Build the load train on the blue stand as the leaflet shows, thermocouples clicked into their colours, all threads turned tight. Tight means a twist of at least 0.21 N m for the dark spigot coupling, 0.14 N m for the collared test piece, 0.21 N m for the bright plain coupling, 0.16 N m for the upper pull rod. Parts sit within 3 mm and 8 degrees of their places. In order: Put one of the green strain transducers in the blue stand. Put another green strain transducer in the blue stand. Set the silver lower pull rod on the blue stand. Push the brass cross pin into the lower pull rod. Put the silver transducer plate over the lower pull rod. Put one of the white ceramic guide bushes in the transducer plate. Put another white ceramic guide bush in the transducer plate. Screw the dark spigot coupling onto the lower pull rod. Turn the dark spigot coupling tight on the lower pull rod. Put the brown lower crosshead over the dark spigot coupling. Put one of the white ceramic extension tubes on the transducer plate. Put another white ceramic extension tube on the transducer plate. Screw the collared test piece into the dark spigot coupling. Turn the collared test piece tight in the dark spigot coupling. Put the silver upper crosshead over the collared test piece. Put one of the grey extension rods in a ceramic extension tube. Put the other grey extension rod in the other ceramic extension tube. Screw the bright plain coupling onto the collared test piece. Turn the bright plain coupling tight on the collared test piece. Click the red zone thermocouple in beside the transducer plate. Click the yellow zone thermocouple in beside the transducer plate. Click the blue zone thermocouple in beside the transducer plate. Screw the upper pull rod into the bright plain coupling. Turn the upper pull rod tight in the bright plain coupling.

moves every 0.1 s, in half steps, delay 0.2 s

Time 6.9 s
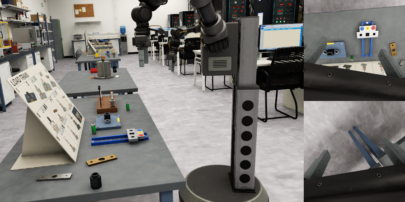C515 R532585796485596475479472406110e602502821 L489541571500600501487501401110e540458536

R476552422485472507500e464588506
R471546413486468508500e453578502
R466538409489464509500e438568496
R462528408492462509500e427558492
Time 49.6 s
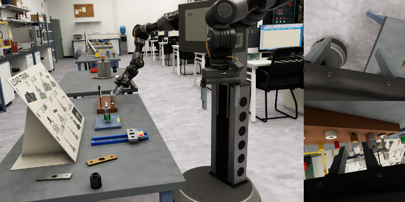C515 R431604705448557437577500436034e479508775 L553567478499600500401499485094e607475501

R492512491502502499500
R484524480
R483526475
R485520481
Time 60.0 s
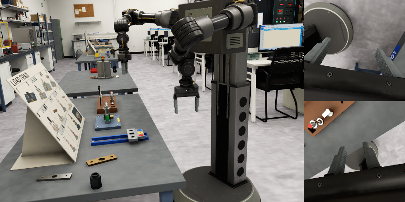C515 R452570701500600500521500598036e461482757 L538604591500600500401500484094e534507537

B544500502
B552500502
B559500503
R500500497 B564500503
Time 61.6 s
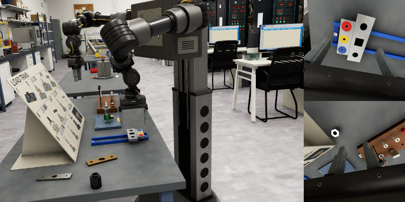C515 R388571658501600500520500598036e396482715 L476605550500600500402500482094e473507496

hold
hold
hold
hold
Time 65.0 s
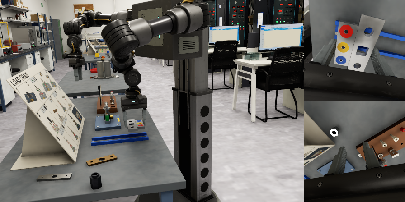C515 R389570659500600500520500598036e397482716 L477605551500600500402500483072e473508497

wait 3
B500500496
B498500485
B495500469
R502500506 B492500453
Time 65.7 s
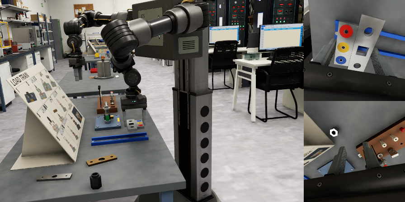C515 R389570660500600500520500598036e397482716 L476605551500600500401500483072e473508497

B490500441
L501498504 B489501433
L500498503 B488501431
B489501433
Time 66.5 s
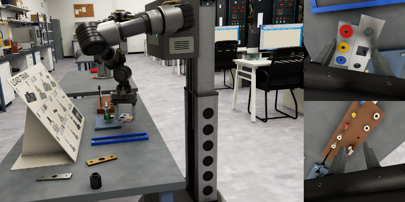C515 R417570706500600499551500586036e443482756 L464605575500600500401500516072e443508524

R496500495
R497500493 L501500494
hold
hold
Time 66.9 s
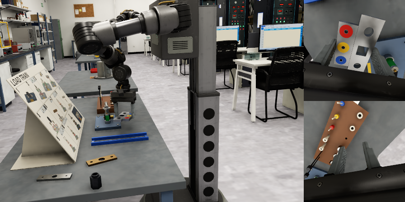C515 R427570716500600499558501581036e458482764 L463605581500600500403500525072e437508533

hold
R501504502 L501494504
R500524500 L498480510500496500500
R499550498 L492464522500490500500
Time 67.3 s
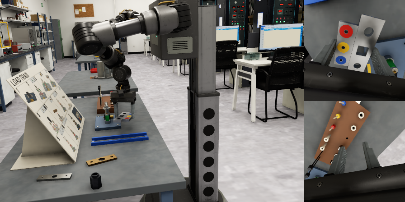C515 R427570715500600500558500581036e457482764 L463605581500600500403500524072e437508532

R499572498 L485448545500480500500
R497582500 L480442565500472500500
R498574501 L477442577500468500500
R498562501 L474446583500466500500
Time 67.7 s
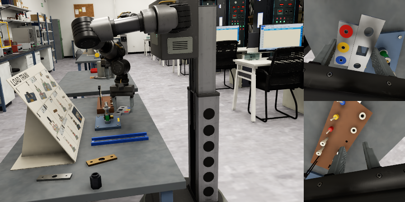C515 R426582714500600500558500581036e454486762 L460597587500600500401500514072e435502537

R499564498e484528487 L474454580500468500500
R502570499501498502500e482526487 L478468572501474502500
R502564499 L483490555501482502500
R500550500 L486504540500488500500
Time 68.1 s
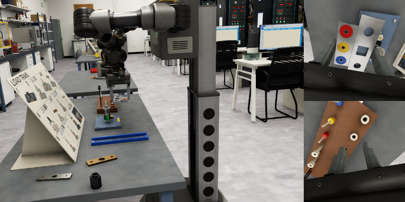C515 R426594715500600500558500581036e451493760 L456588602500600499400500493072e433493552

R500526500 L492506519
R502508499 L498502507
hold
hold
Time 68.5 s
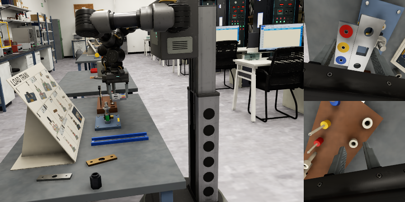C515 R426605715500600500557500582036e448498757 L453587611500600499401500483072e433493560

hold
R497516500 L486500496502498499500
R497530500 L470500491
R499534498499500498500e499528496 L457502488e500492477
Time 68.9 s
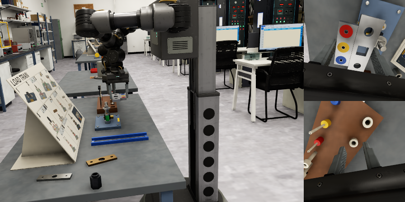C515 R426605715500600500557500582036e448498758 L453587611500600500401500484072e433493560

R499526498e504528499 L453502489500498500500e499490483
R503518500 L456500489
R501512502501500502464 L463500492
L478504495
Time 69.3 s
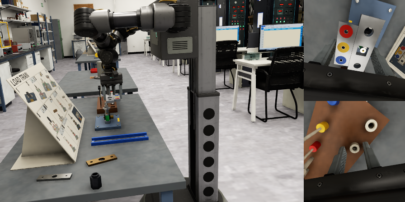C515 R426611714501600500557500582036e448502757 L445588609501600500402501482072e433492555

R500500497500500500500 L493510498
L502512499
L503516500
L500520500
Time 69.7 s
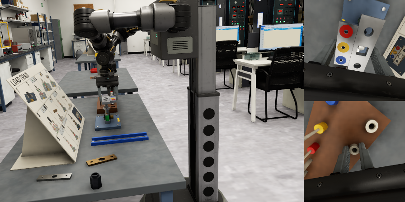C515 R426613714500600500557500582020e447504756 L440590608501600500402501482072e433493554

R500500500 L500524500
L500524500
L502520499
L500510500
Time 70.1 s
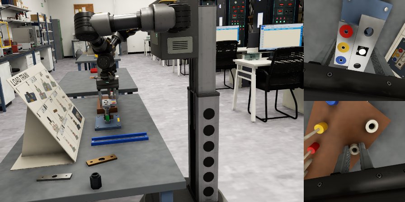C515 R426613714500600500557500582020e447504756 L440594608501600500402501482072e433496554

hold
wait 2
L502502499
L502504499
L502508499
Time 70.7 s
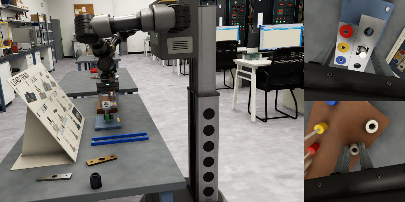C515 R426613714500600500557500582020e447504756 L440597608501600500402501482072e433499554

L502508499
L502506499
hold
hold
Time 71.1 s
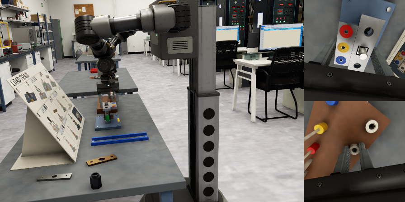C515 R426613714500600500557500582020e447504756 L440598608501600500402501482072e433500554

R502482499 L502502499500500500513
R503462497500498500500
R512438480500490500500
R525428457500480500500
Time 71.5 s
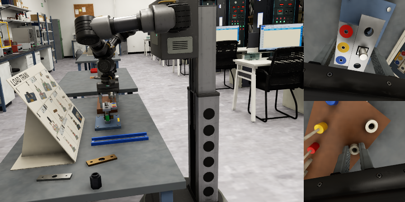C515 R426612714500600500557500582020e448503756 L440598608500600500402500482073e433500554

R536430433500474500500
R540440416500468500500e453474461
R542450405502464499500
R538456397500462497500 L500496500
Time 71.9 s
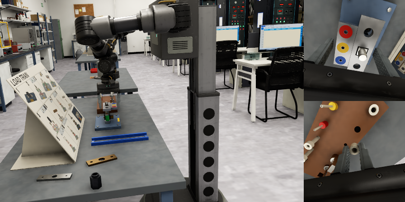C515 R429600709499600500549501587020e447498756 L441599608500600500402500482085e433500554

R536462394500460497500 L500476500
R533466394500456500500 L500454497
R529470392500456500500e422482371 L501450489500498500500e498458488
R526472389500456500500e430474356 L503456475500494500469e498460476
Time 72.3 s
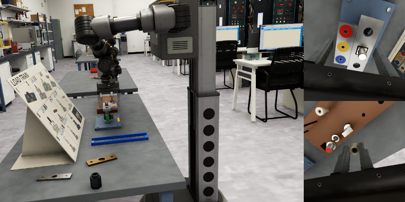C515 R438589686500600500522500598020e432494740 L440597608500600500402500482085e433499554

R519476387500454500500e444460347 L506472444500488500500e505474445
R517478387500454500500e459458350 L508488414500482497500e506488415
R513482385502454499500 L507498394500478497500e516496395
R508484386500454500500 L511502389500474500500e524498389
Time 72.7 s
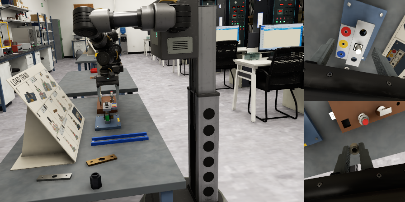C515 R443584667500600500494500600020e417488711 L441588604500600500402500479080e433491548

R503488385499454498500 L512504388500472500500e531500385
R498490386499456498500 L510506392500470500500e539500389
R494494387498458501500 L509506390500470500500
R488500386498460501500 L511508389500468500500
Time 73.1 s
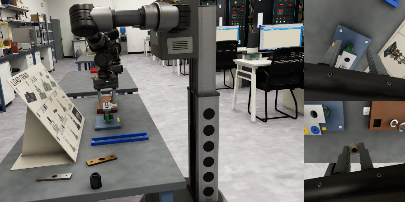C515 R445580640500600501457499590020e413484683 L443588579500600501408501461054e438491525

R484506387500462500500 L511508389500466500500
R481512390500464500500 L509510390499466498500
R480522401498470501500 L509510390499466498500e573498408
R478532418498476501500 L509510390500464500500e579496413
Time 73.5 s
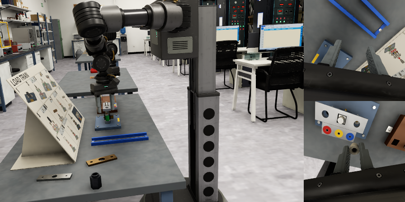C515 R442580616500600501433499574020e416484663 L444590556500600501420501440054e449492502

R481540444498482501500 L509510390498462501500
R488540469498486501500 L510512392498464501500
R493526488 L511512389500464500500
R497510497 L509512390500464500500
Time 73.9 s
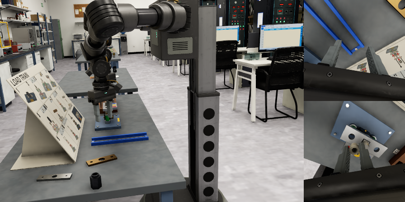C515 R438586598500600501420499560020e420489649 L446592533500600501438501422054e466492484

L509514390500464500500e576500457
Re498506501 L509514390499464498500
L509514390498466501500
L508516391498466501500
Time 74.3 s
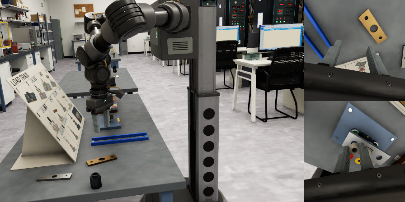C515 R438589596500600500418499558020e421491647 L448595510500600501460501408054e483493472

L509518387498468501500
L509518390500470500500
L509520390500472500500
L507520394497474500500
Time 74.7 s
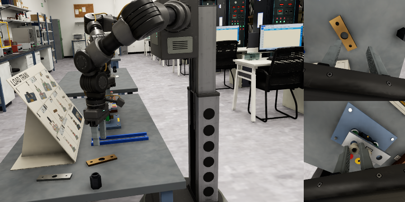C515 R437589597499600500418499558020e421492647 L449598487500600501483501401054e496494466

L508522401497476500500
L506522415498480501500
L506522434498486501500
L505522452498490501500
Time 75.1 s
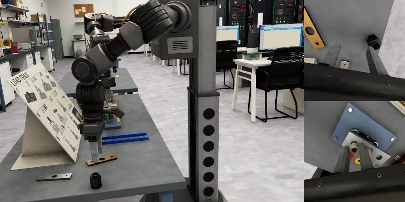C515 R437589597499600500418499558020e421492647 L451602467500600501501501400054e501496465

L501514476
hold
L500500500
hold
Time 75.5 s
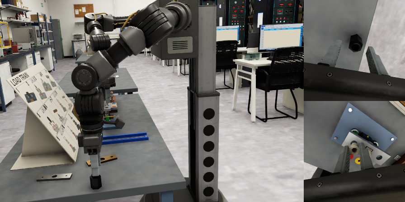C515 R437589597499600501418499558020e421492647 L452607454500600501511501401054e500499465

hold
R503508500498500501500
R504516502500500503500
R504520502500500503500
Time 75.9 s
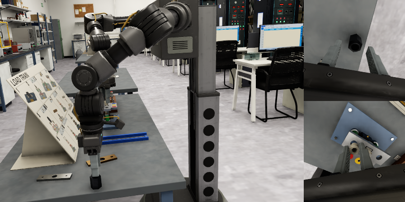C515 R437589597500600500418499558020e421492647 L452607454499600500511500401054e500499465

R501518502
R501514502
R500510500
R500510500
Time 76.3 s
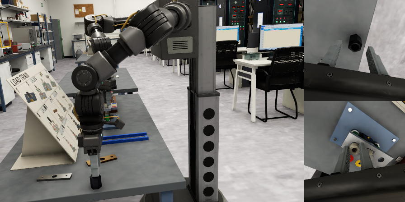C515 R438593597498600500418498558020e421495647 L452607454499600500511500401054e500499465

R500510500
R500506500
hold
hold
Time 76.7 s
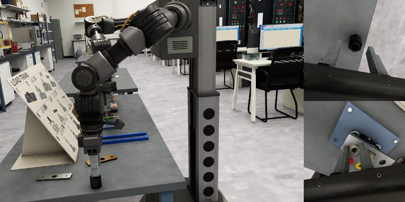C515 R438595597498600500418498558020e421496646 L452607454499600500511500401054e500499465

R501500502500500500510
hold
hold
hold
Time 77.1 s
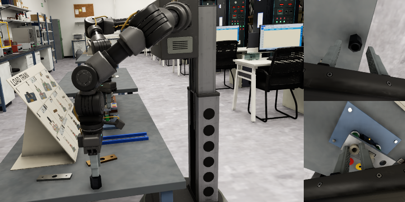C515 R438596597498600500418498558028e421497646 L452607454499600500511500401054e500499465

R498496501
R500476503500502500500
R499454511500504500506
R496442539500510500500
R492444573500518500500
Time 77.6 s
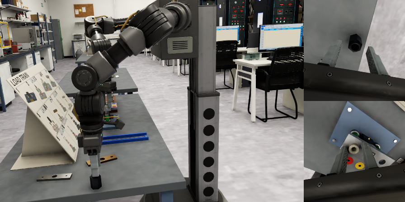C515 R438594597498600500419498558030e421495647 L452607454500600500511500401054e500499465

R488458597500522500500
R487472608500524497500
R488484610500528497500
R488490610502530499500
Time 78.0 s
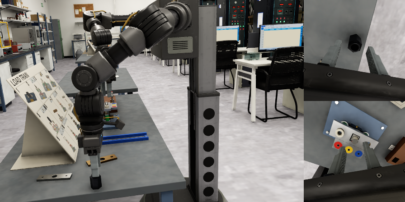C515 R437584607498600500424498565036e417487660 L452607454499600500511501401054e500499465

R488494610502530499500e493488606
R488498610500530500500e500490608
R488502610500532500500
R486504611502534499500
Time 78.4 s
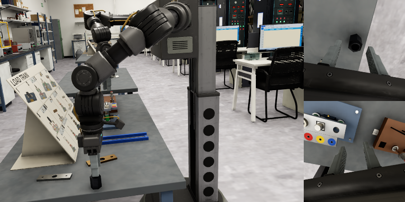C515 R434580632499600500441499580036e413485682 L452607454500600500511500401054e500499465

R486506611500534497500
R488510610499534498500
R488512610500534500500
R488512610500534500500e548504610
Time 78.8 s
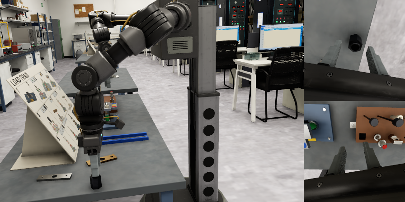C515 R431581655499600500461499592036e416485707 L452607454500600500511500401054e500499465

R490514608500534500500
R488516607500534500500
R487520608500534500500
R487524608500532500500
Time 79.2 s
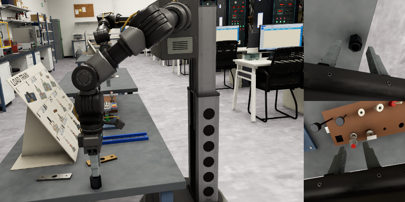C515 R429583675500600500482500598036e426487732 L452607454500600500511500401054e500500465

R487526608502530499500e571512582
R489528604502528499500e567510567
R487534602500528500500e568512559 L500500500
R489542598500526500500e561516551
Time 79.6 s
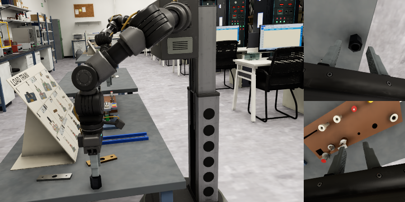C515 R427588700500600500509500600036e441490752 L452607454499600500511500401054e500499465

R490544587501522502500
R494548572501518502500
R492546547501514502500
R496542527500510500500
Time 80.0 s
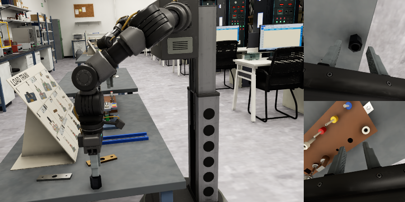C515 R424597721501600500527500596036e454493762 L452607454500600500511500401054e500500465

R498526510
hold
hold
hold
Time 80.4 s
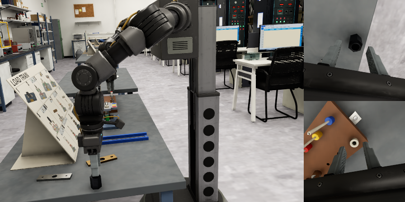C515 R423605728501600500534500594036e455497763 L452607454500600500511500401054e500499465

hold
R500516500
R500530500500500503500
R503534500
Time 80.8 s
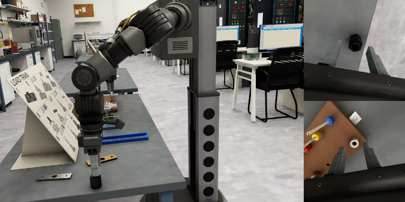C515 R423605728500600500534500594036e455497763 L452607454499600500511500401054e500499465

R503528500e500522497
R500520500500500500500e500520497
R500512500
hold
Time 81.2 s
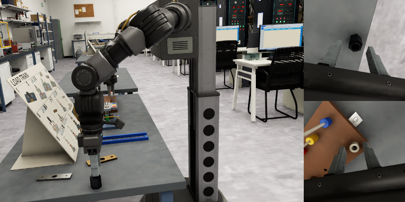C515 R424611728499600500534500594036e455501762 L452607454500600500511500401054e500499465

hold
R500500500500500500464
hold
hold
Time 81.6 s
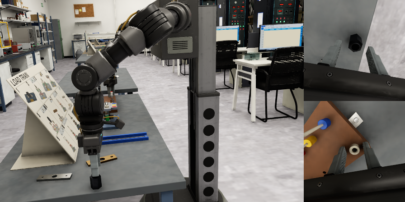C515 R423613728499600500534500594036e455502762 L452607454499600500511500401054e500499465

hold
hold
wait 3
R500480500 L495504497
R500460497500498500500 L492508493499500498500
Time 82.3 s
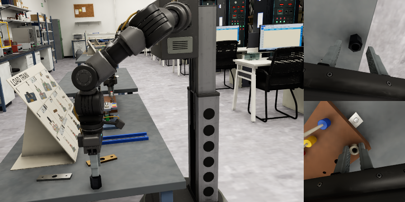C515 R423613728500600500534500594019e455502762 L452607454499600500511500401054e500499465

R502438478500490500500 L495520494
R505426452500482500500 L500530497
R510426426502474499500 L500534500
R510436407502470499500e448474464 L500532500
